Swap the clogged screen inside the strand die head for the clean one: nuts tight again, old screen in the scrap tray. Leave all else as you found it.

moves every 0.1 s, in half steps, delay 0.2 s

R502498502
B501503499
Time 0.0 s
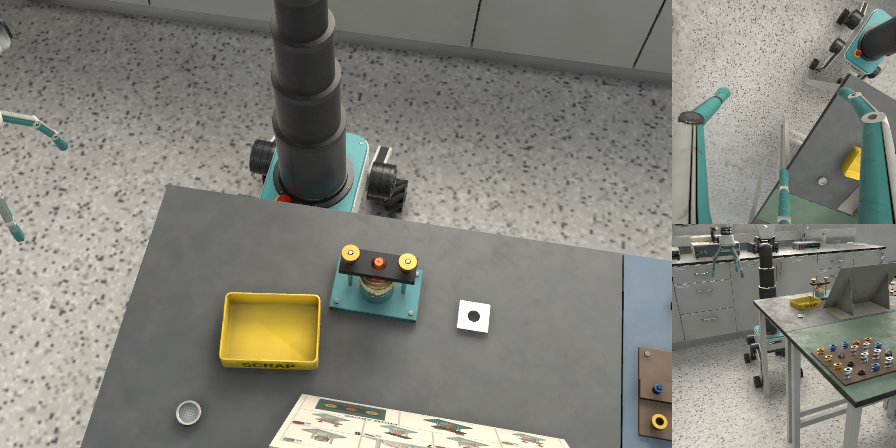C562 R371768410500600500597500477175t500404700i583548700m417548700e339694496

B502512497
R506496501 B505524495
R513494498 B507537493
B509547490
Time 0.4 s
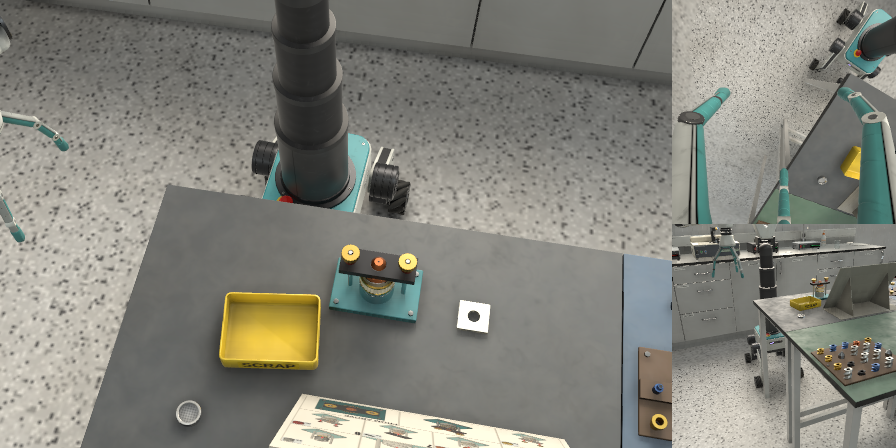C562 R373768409501600500597499476175t500404700i583548700m417548700e343694495

B511555488
B513560487
B513564487
B513564486
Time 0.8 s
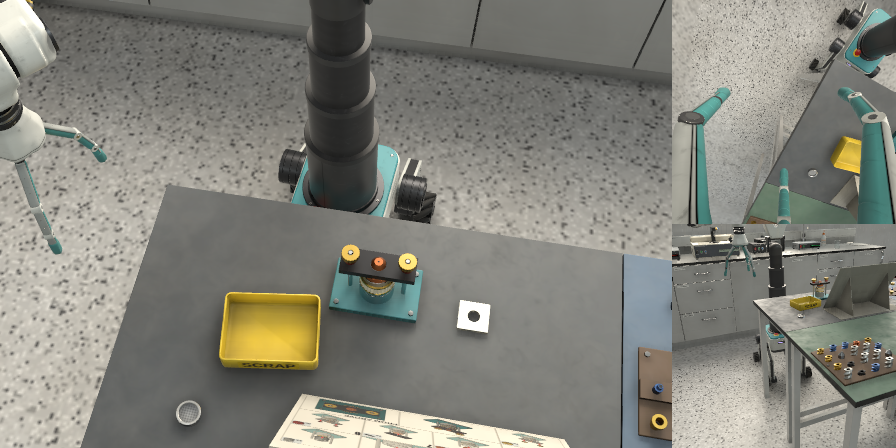C562 R392768403500600500596500474175t500404700i583548700m417548700e364695488

B513563486
B512559487
B511553489
B509545491
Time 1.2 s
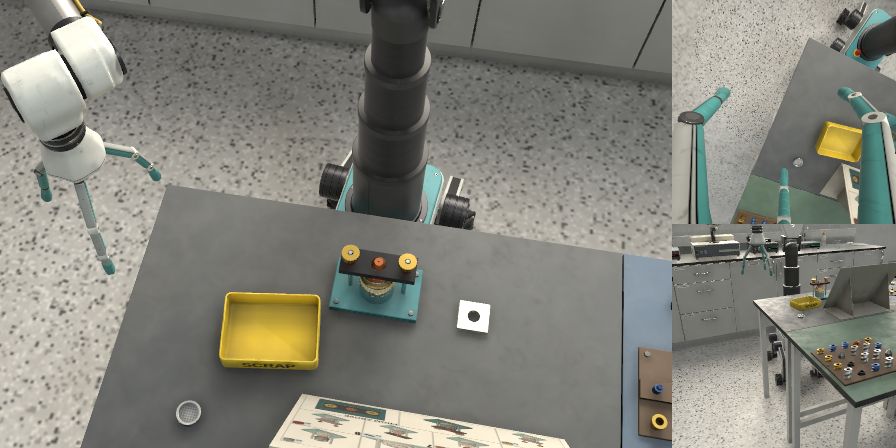C562 R413768394500600500595500470175t500404700i583548700m417548700e388694483

B507535493
B505524495
B503512497
hold
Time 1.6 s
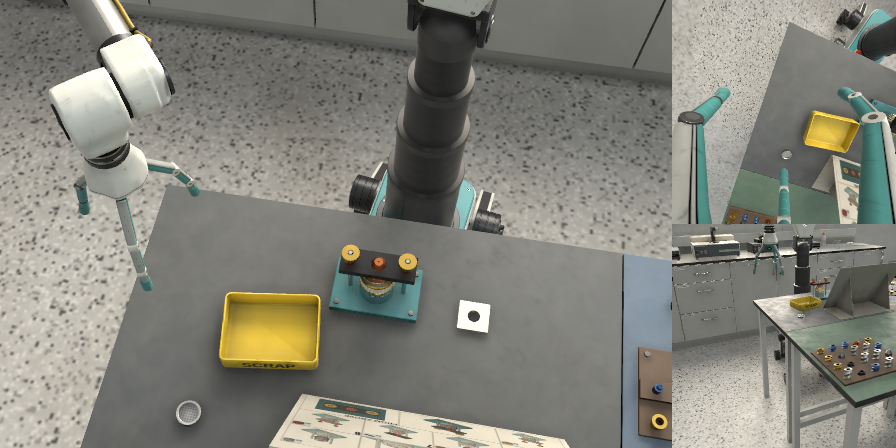C562 R425768389500600500595500467175t500404700i583548700m417548700e401694479

hold
hold
hold
hold
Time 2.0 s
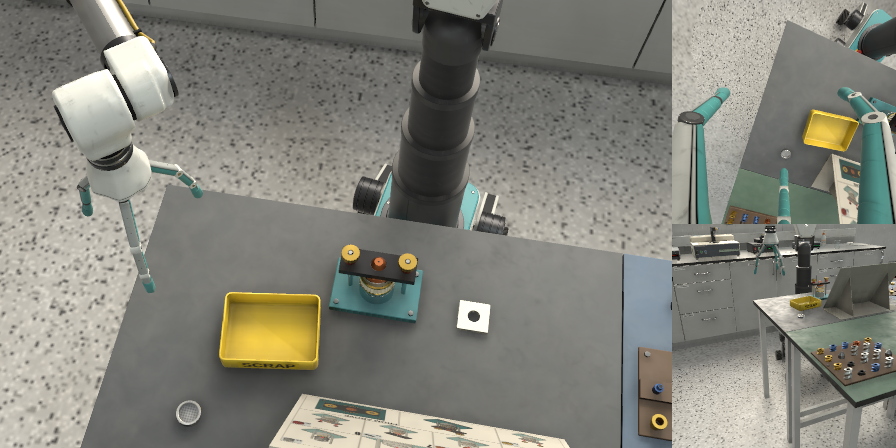C562 R424768390500600500594500467175t500404700i583548700m417548700e402694479

hold
hold
hold
hold
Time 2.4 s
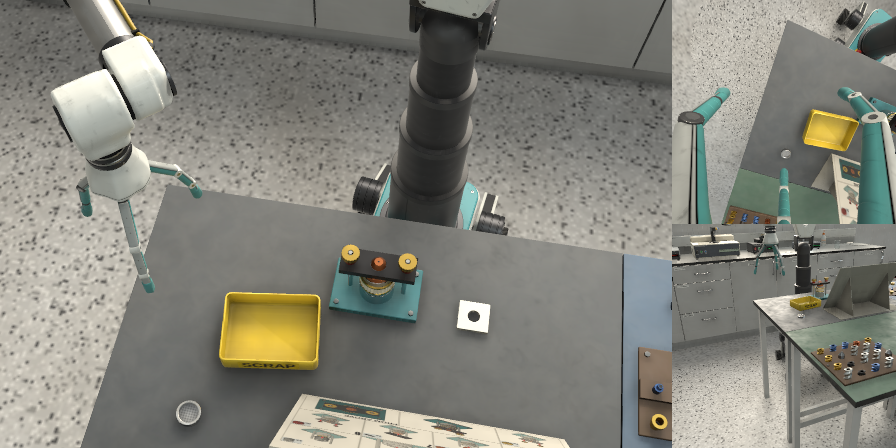C562 R425768389500600500595500467175t500404700i583548700m417548700e402694478

hold
R526496502500522500500t500504500i497498500m503498500
R550496503500544500500t500509500i492495500m508495500
R576496505500566500500t500512500i490494500m510494500
R590496506500580500500t500511500i490495500m510495500
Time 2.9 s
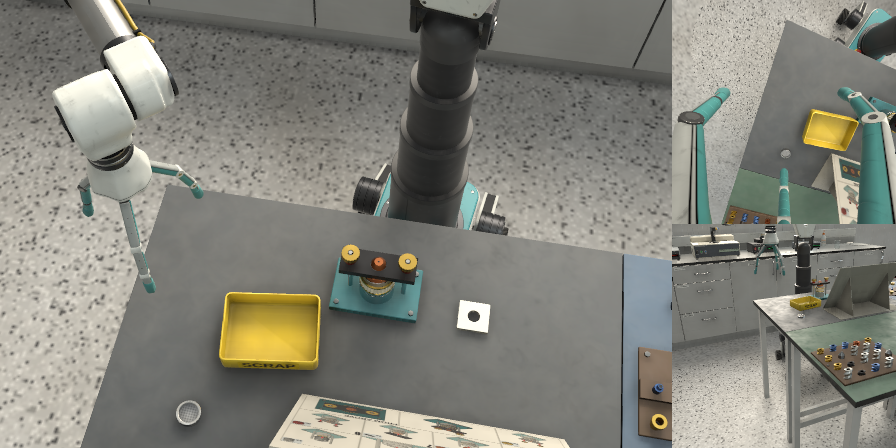C562 R426768389500600500593500463175t500406700i581547700m419547700e402695478

R599494505500586500500t500511500i490495500m510495500
R601494505500590500500t500511500i490495500m510495500
R603494506500592500500t500511500i491494500m509494500
R603494506500592500500t500511500i491494500m509494500
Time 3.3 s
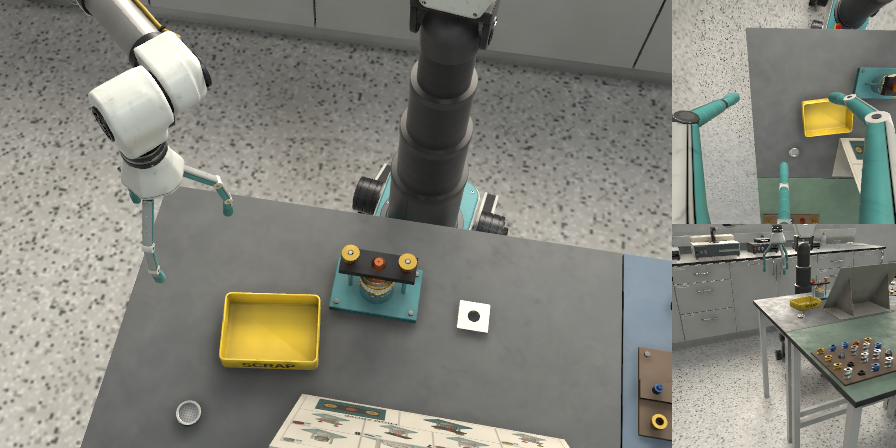C562 R440767390500600500569500428143t500422700i567539700m433539700e404698473

R603494506500592500500t500511500i491494500m509494500
R603494504500592500500t500511500i490495500m510495500e518526454
R603496506500594500500t500511500i490495500m510495500
R603496506500594500500t500511500i490495500m510495500
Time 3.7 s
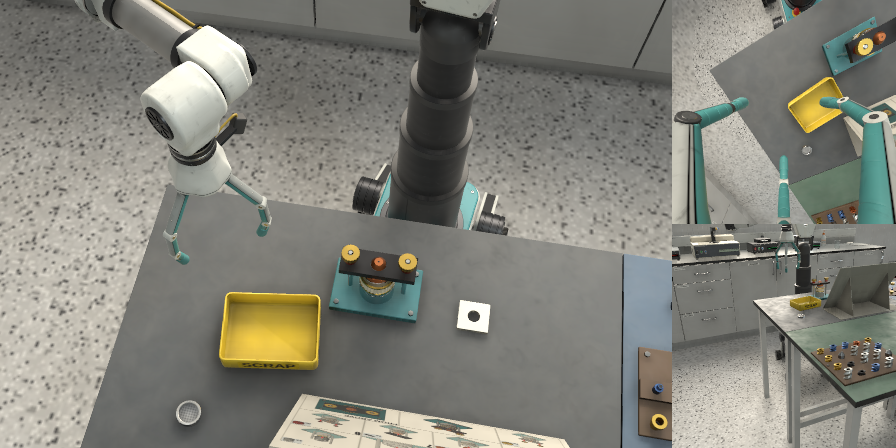C562 R455767390500600500527500404115t500437700i556532700m444532700e407703466

R603498506500594498500t500511500i490494500m510494500
R603502506500592498500t500512500i490494500m510494500
R603506506500592500500t500512500i490494500m510494500e532526445
R603510506500592500500t500512500i490494500m510494500e532518443
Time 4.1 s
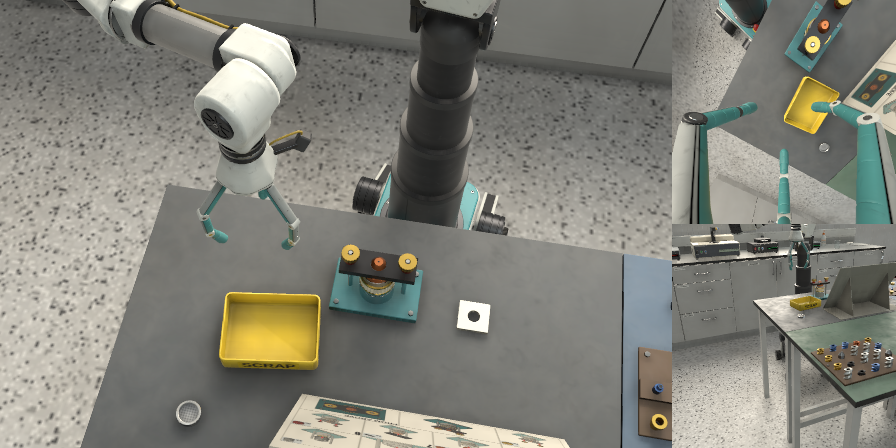C562 R471767391500600500477500403087t500451700i543525700m457525700e412709457

R601516505500594500500t500512500i490494500m510494500e534516443
R597524505500594500500t500511500i489494500m511494500e534514445
R590536506500594500500t500506500i495497500m505497500e536524454
R581550504500592500500t500503500i495497500m505497500e538538466
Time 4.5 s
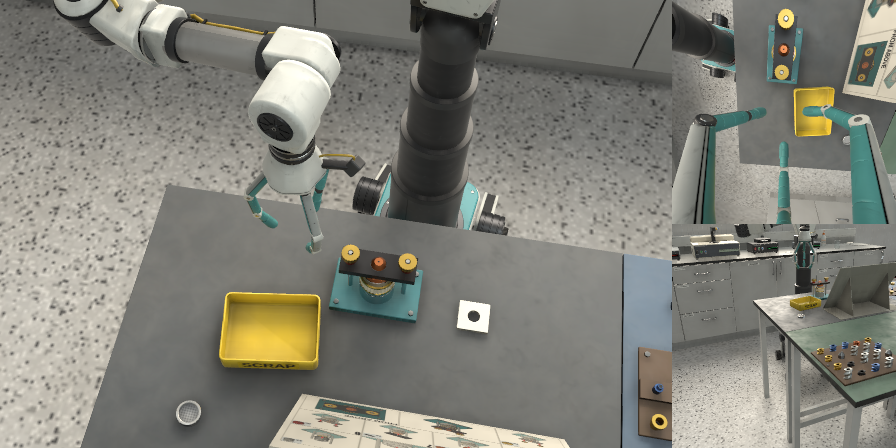C562 R487769392500600500433500426057t500467700i531518700m469518700e418712446

R562560505500584500500t500507498i491495498m509495498
R542562505498574500500t500501500i498499500m502499500
R524544504498550500500t500499500
R511526504
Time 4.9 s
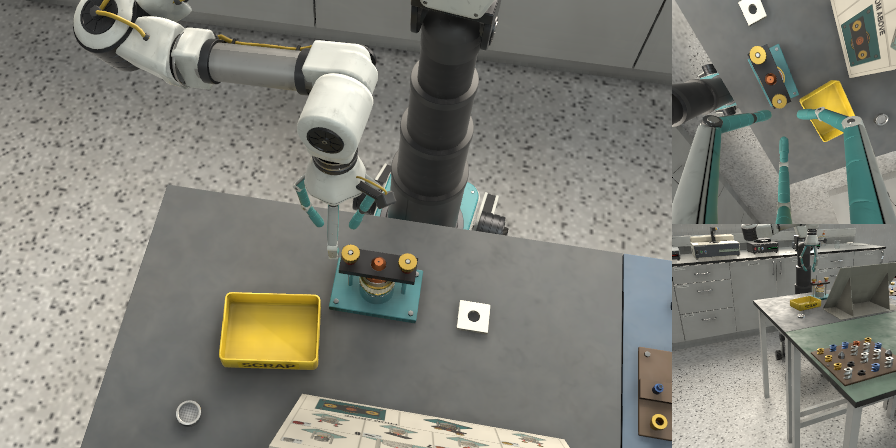C562 R498777392500600501406500466037t500475699i522513699m478513699e424719441

hold
hold
R502500500
hold
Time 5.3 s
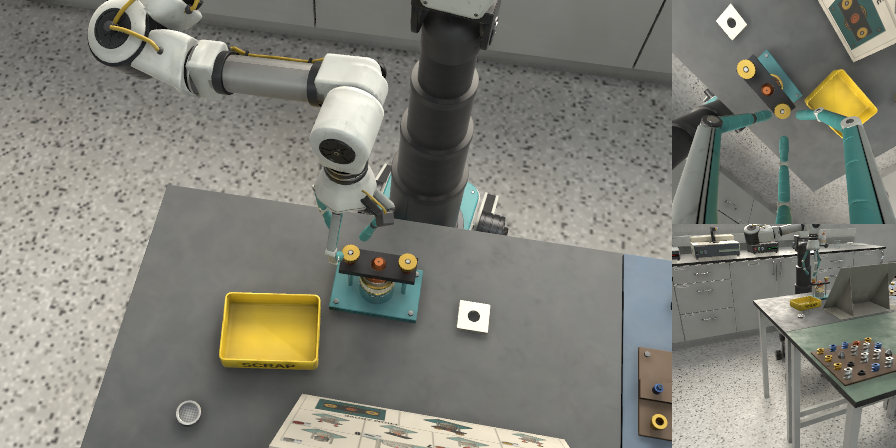C562 R500781392500600500402500482044t500472699i524514700m476514700e425722442

hold
hold
hold
R506496501
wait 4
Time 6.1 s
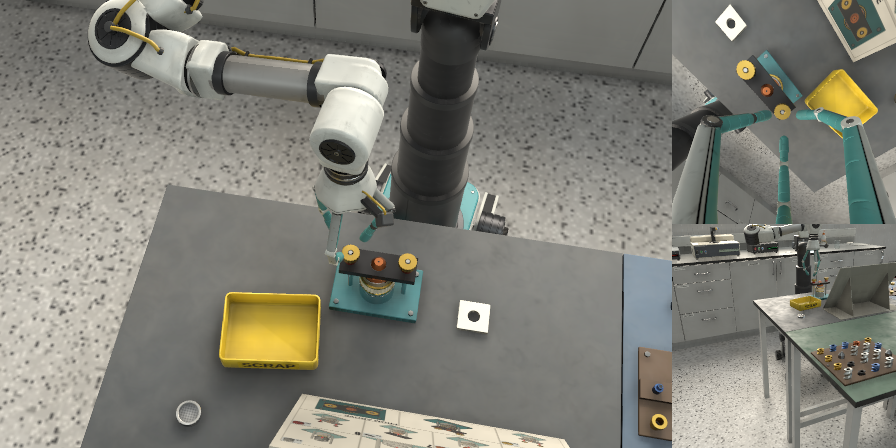C562 R500781392500600500402500482044t500472699i524514700m476514700e425722442

R511498498500514500500
R517502493500526500500
R517524493500526500500
R513546496
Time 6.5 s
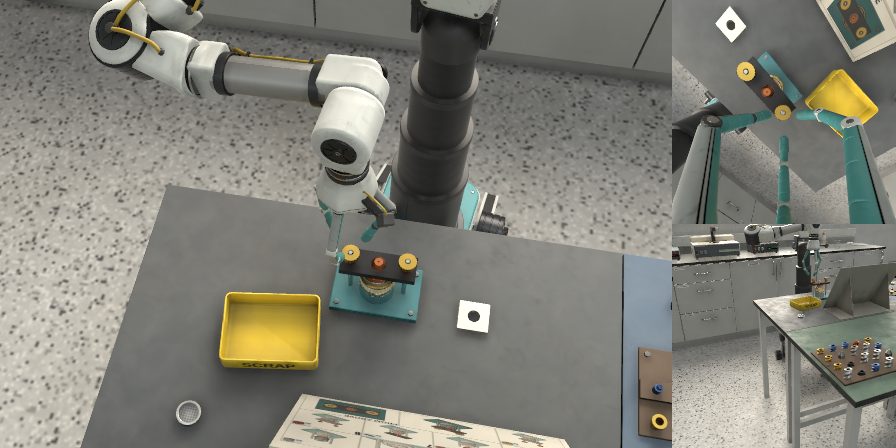C562 R501781392500600500401500487044t500472699i524514700m476514700e426723441

R506554501
R504546501
R502528502
R502514500
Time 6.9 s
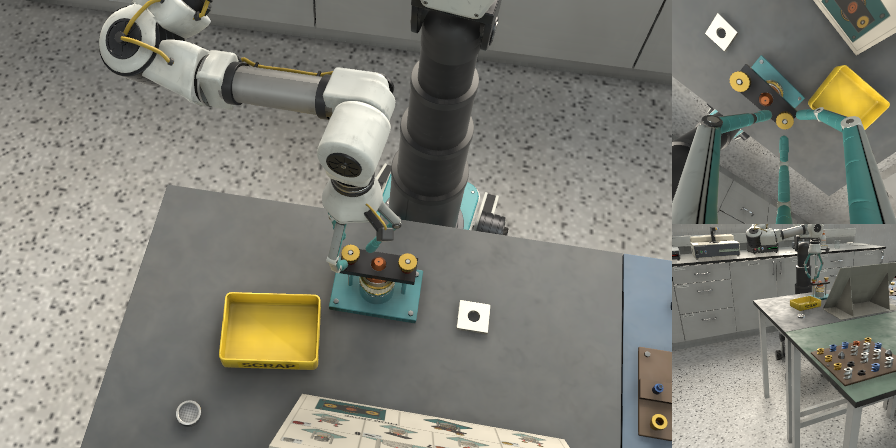C562 R503789391500600500400500494044t500472699i524514700m476514700e428727443

hold
Rt500503500i497498500m503498500
Rt500505500i495497500m505497500
Rt500505500
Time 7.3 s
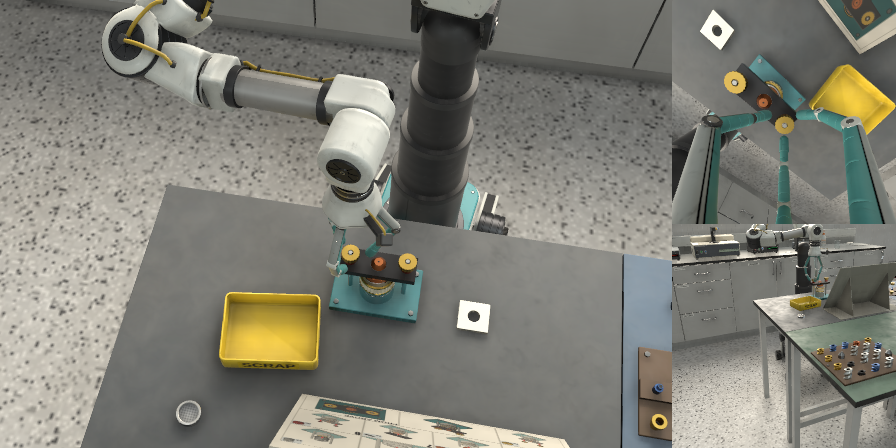C562 R502791391500600500400500494043t500472699i524514700m476514700e428727443

Rt500505500i495497500m505497500
Rt500505500i495497500m505497500
Rt500505500i495497500m505497500
Rt500505500i499499499m501500499
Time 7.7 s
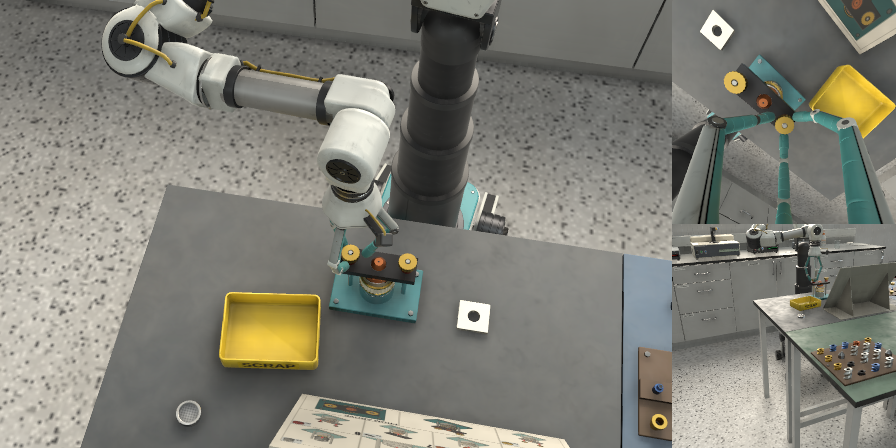C562 R502791391500600500400500494029t500479699i518510700m482510700e428727443

Rt500501500i497498499m503498499
Rt500510496i484491494m516491494
Rt500520492i471484488m529483488
Rt500527489i464479483m536479483
hold
Rt500525490i465480483m536481483
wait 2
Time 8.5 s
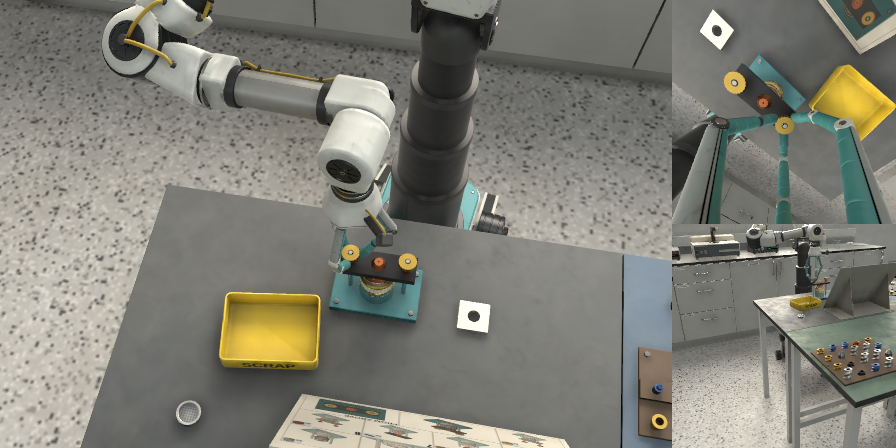C562 R503791391500600500400500494023t500484698i516509699m484509699e428727443

R502498502500490500500
R502498502500480500500e490486498
R502498502500468500500
R502496502500462500500
R502496500500454500500
R502498500500448500500
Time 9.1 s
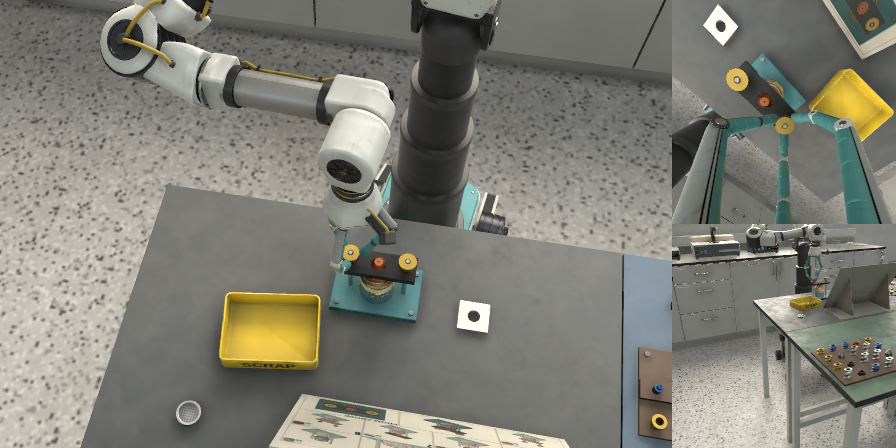C562 R503791391500600500401500484023t500484698i516509699m484509699e428726442

R502498500500442500500
R502498500500438500500
R502498500500436500500
R502498500500436500500i465481483m537482483e489474494
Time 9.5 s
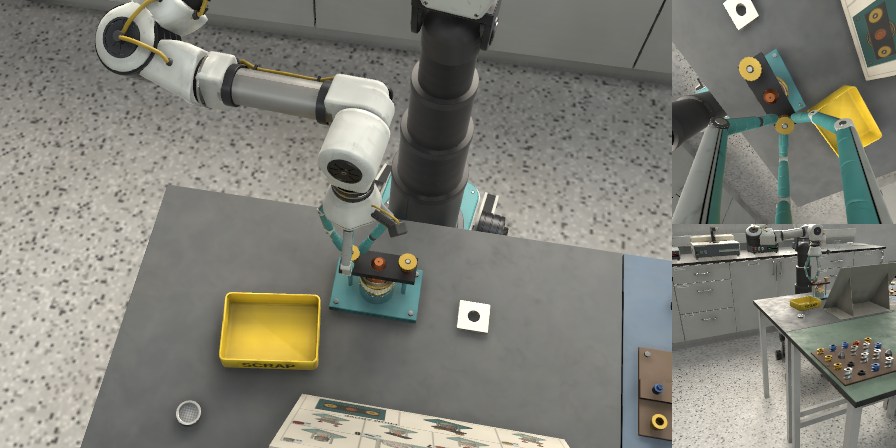C562 R503791391500600500410500457023t500484698i516509699m483509699e427723441

R502496500500452500500
hold
hold
hold
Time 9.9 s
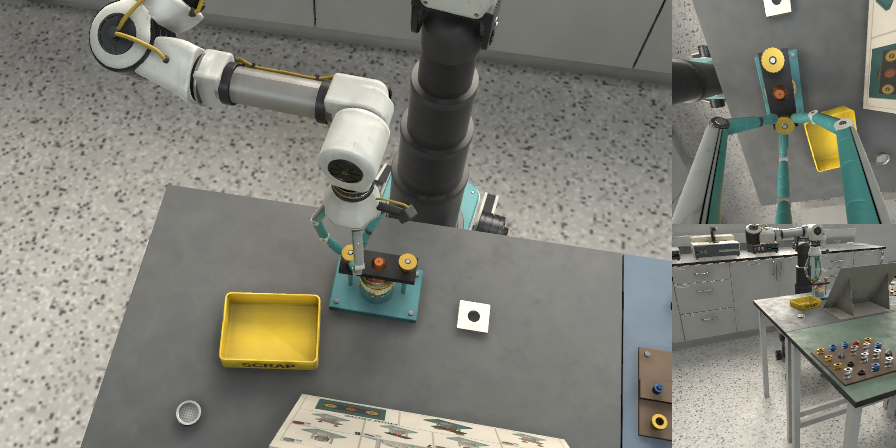C562 R502791391500600500428500431023t500484698i516510699m483509700e426720440

hold
hold
R502498500500472500500t500522492i467482484m535485484
R502498500500442500500t500521492i469483485m533486485
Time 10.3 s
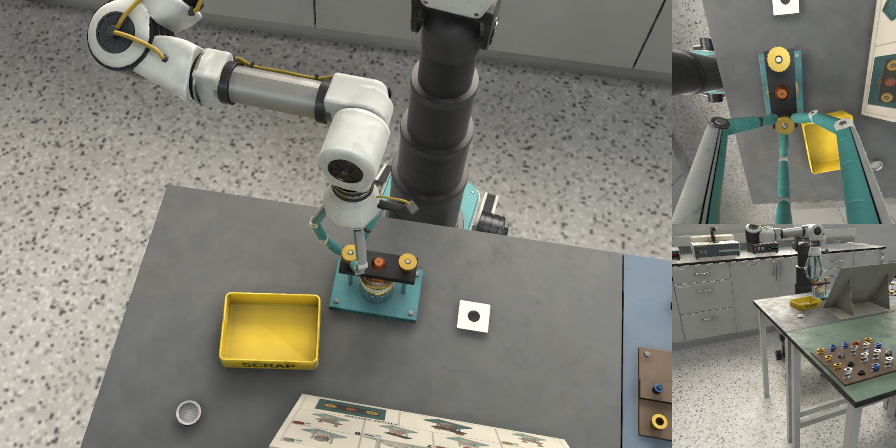C562 R502791391500600500429500429023t500484698i516510699m483509700e426720440

R502498500500404500500t500520493i470483486m532486486
R504498501500374500500t500519493i471484487m531487487
R504496501500356500500e485454483
R504496501500346500500t500519494i472485488
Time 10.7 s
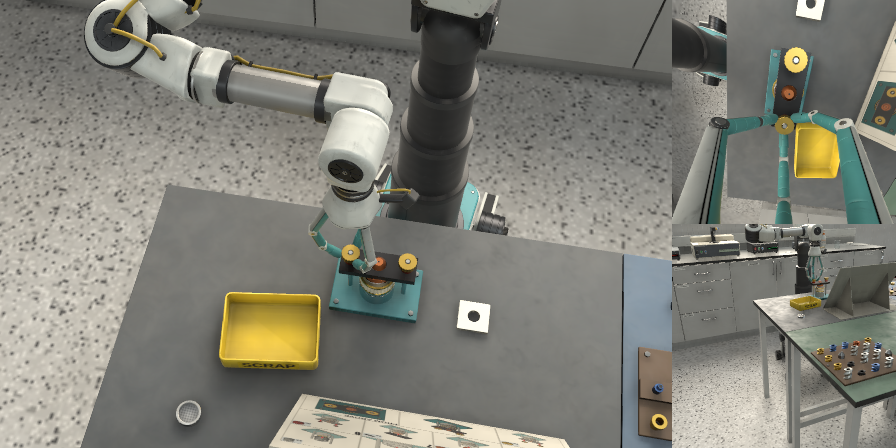C562 R502791391500600500464500407023t500483698i516509699m483509699e425717439

R504496499500344500500m531488488
R504496499500342500500t500518494m530488488
R504498499502342500500i472486488e491450482
R506498501502340500500
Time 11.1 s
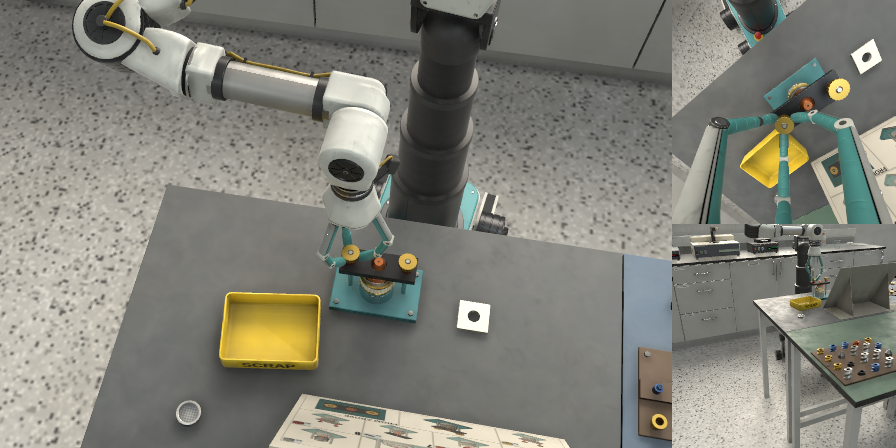C562 R502791391500600499544500410024t500483699i516509699m484509700e423710436

R506498501502340500500
R506498501500340500500
R506496501500342500500e495454485
R506496501500342500500
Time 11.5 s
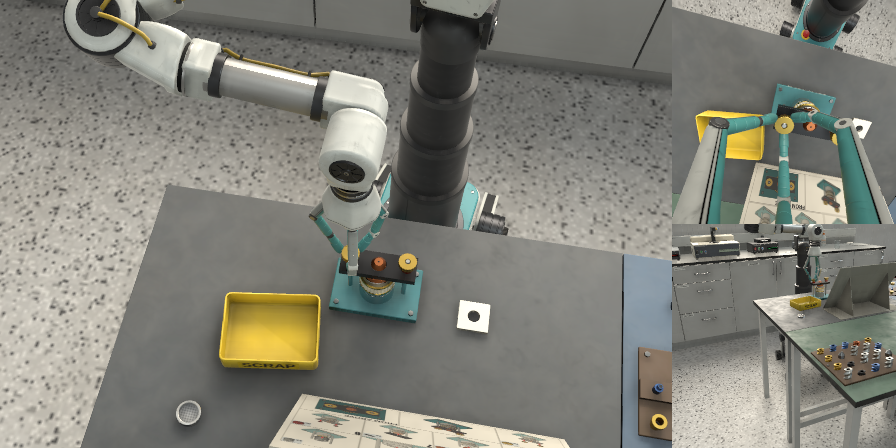C562 R502791391500600500597500475024t500483699i516509699m484509699e423703432

R506496501500342500500
R506498501500340500500
R508498503500340500500e501452484
R508498503502340500500
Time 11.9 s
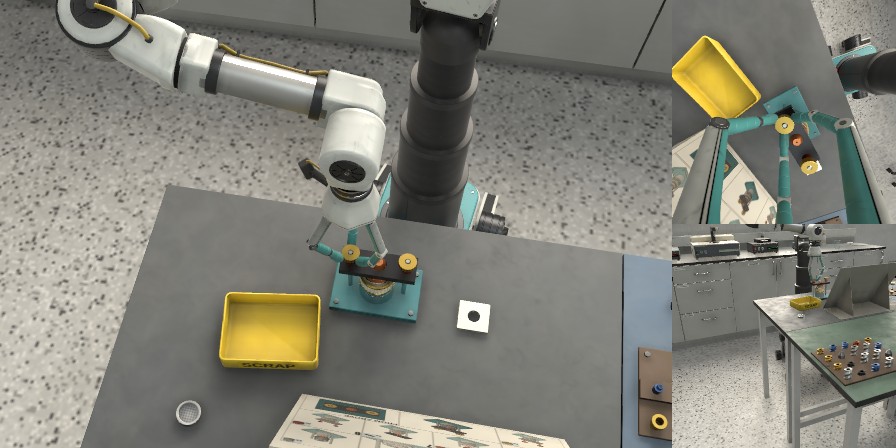C562 R502791391500600499583500556024t500483698i516509699m484509699e423696430

R506496503502342500500
R506496503502342500500
R505496505500342500500
R505498505500342500500
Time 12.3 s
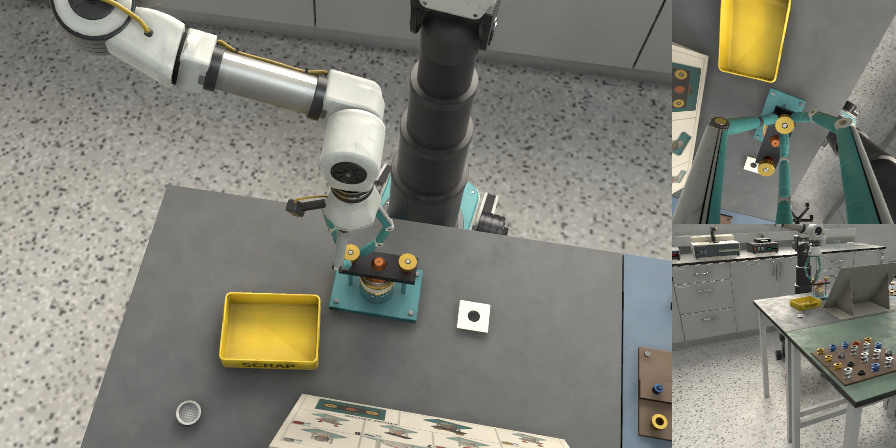C562 R502790391500600500512500599024t500483698i517509699m484510699e424689426

R503498505500342500500
R504496503500350500500i471488488e506452487
R504498503500390500500
R504498503500436500500
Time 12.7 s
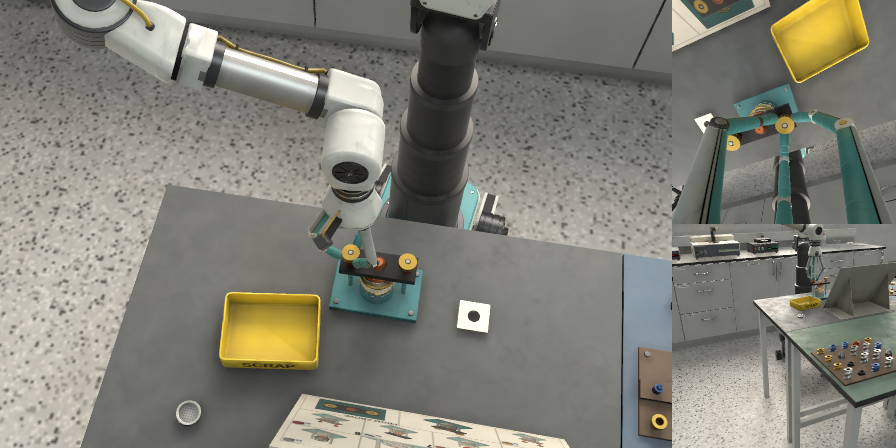C562 R503790391500600500434500575024t500483698i517509699m484510699e425683424

R502496502500472500500
hold
hold
hold
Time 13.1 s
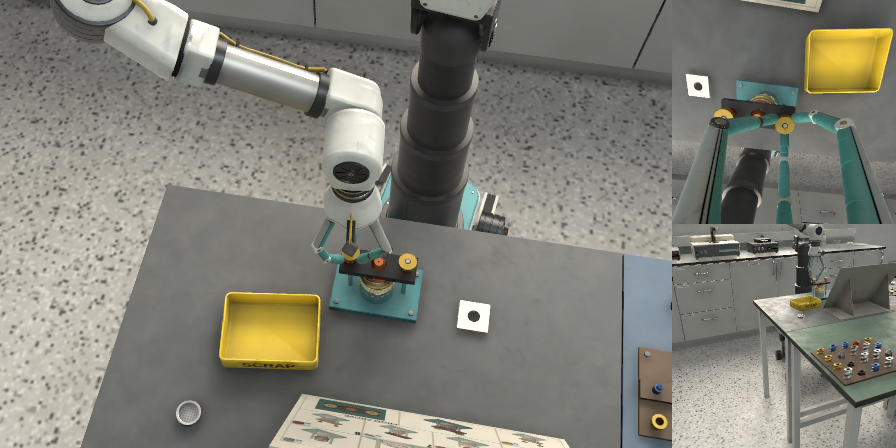C562 R503790391500600500415500553024t500483698i516510699m484510700e426680423

Rt500513496i478490492m522490492
R502498502500504500500t500504499i492497498m508497498
R502498502500514500500t500499500i501500500m499500500
R502498502500532500500t500499500i501501500m499501500
R502498502500572500500t500499500i501501500m499501500
R502498502500612500500t500498500i501502500m498501500
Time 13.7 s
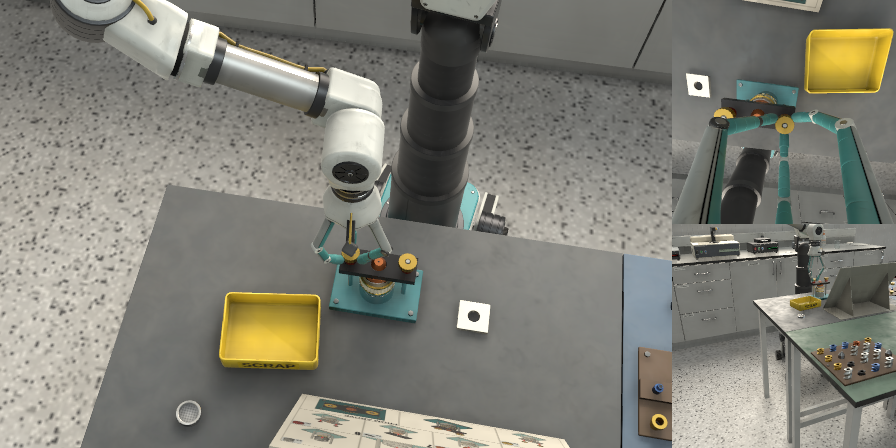C562 R502790391500600500417500556027t500481699i518510700m483510700e425680423

R502498502500642500500t500494500i504503500m495503500
R502498500500658500500t500493500
R502498500500662502500t500495500
R502498500500664502500m499500500
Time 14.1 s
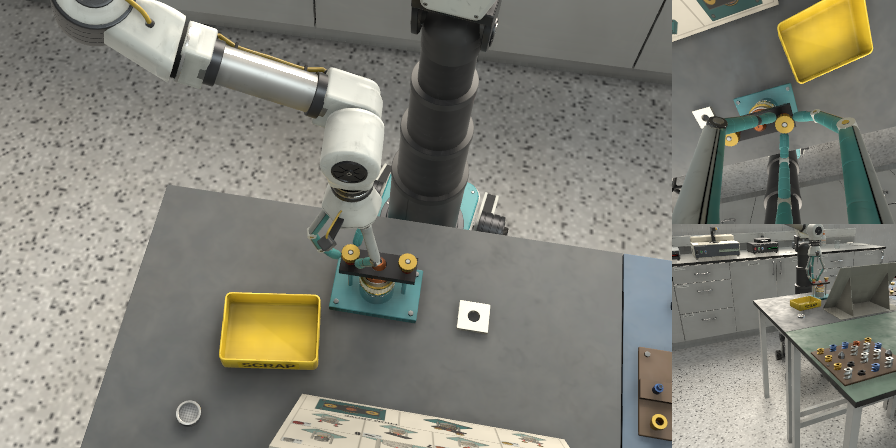C562 R502790391500600500462500592035t500477699i521512700m479513700e424686426

R504498501500666500500e492542521
R502498502500666500500t500500501
R502498502500666500500
R502500500500666500500
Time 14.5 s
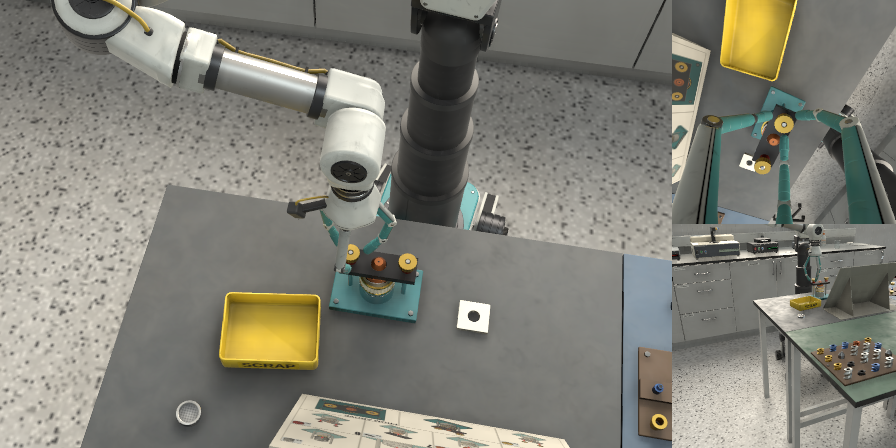C562 R502790391500600500548500588040t500473699i523513700m477513700e423693428

R502500500500666500500e496542522
R502500500500666500500
R502498502500666500500
R502498502500666500500
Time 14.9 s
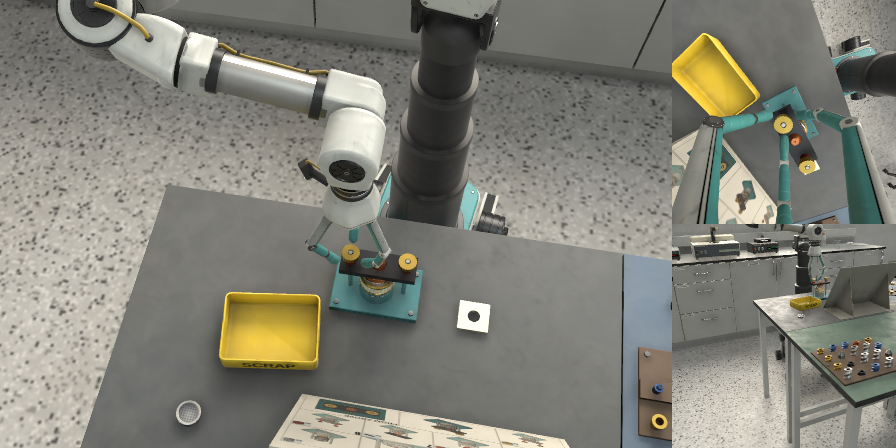C562 R502790391500600500598500517040t500473700i523513700m477513700e422700432

R502498502500666500500e500542522
R502498500500666500500
R502498500500666500500
R502498500500666500500
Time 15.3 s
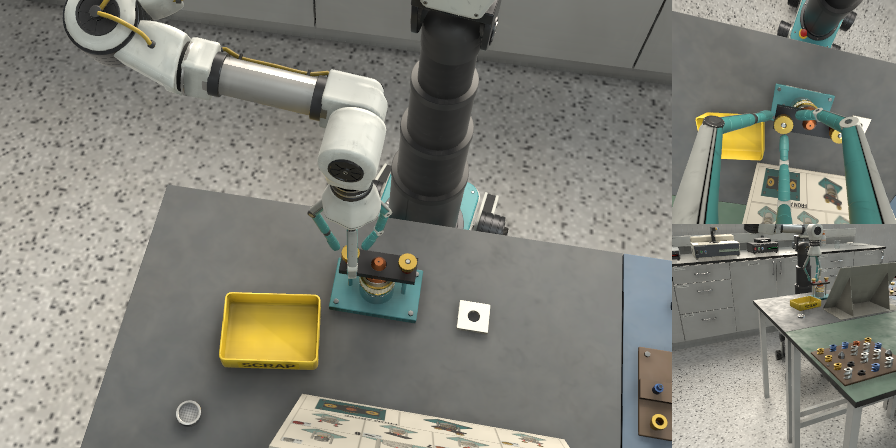C562 R502790391500600500575500434040t500473700i523513700m477513700e423707435

R502498502500666500500e506544523
R502498502500666500500
R504498501500666500500
R504498501500666500500t500501499i499499499m501499499e510544524
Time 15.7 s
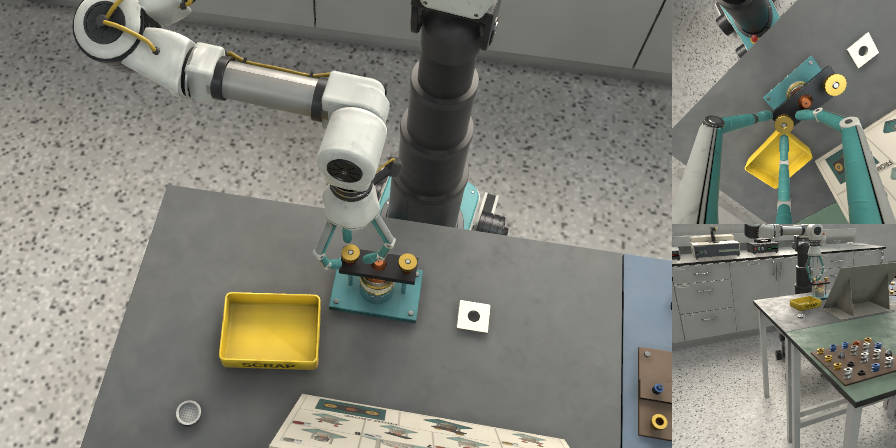C562 R502790391500600500495500400040t500473700i523513700m477513700e424715438

R502498500500666500500t500507498i492495497m508495497
R502498502500658500500t500503500i497498500m503498500
R502500502500618500500t500507501i494497501m503498501
R502500502500572500500t500502501i502502501m497501501
